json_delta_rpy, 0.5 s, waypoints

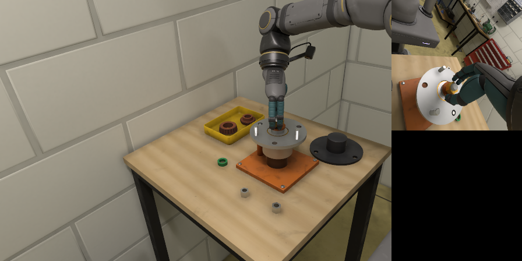R 449 41 133, 0 0 -100, -53 85 0, 34, tips 12 16 104, 20 62 105, 5 63 105. Base. Camera 67 562 504, 69 -52 -51, -65 -75 -12

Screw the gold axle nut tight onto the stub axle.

{"arm": {"position": {"x": -0.9, "y": 0.7, "z": 0.1}, "rotation": {"roll": 0.3, "pitch": 0.1, "yaw": 28.1}, "grip": 0.24, "thumb": {"thumb_x": 0.5, "thumb_y": 10.2, "thumb_z": -1.3}, "index": {"index_x": -0.4, "index_y": -7.3, "index_z": -0.8}, "middle": {"middle_x": 0.0, "middle_y": -5.9, "middle_z": -0.8}}, "base": {"forward": 0.0, "left": 0.1, "turn_left": 0.0}}
